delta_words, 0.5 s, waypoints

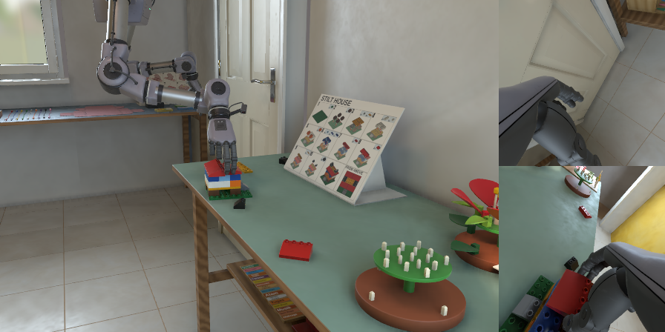R -62 335 1243, 0 100 6, 19 6 -98, 62, tips 15 8 124, 24 85 125, 5 85 126, -12 43 56, -28 40 51. L -282 277 2096, -49 85 20, -87 -48 -13, 96, tips 15 12 123, 26 -105 124, 5 -106 125, -16 -106 122, -39 -101 104. Base. Camera 428, 0 26 97, 100 0 0

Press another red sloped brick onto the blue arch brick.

R up 10 open 15t501493500i501508500m500507500r500497508l501497506 L right 0 tipaway 0l500499499 B500500500
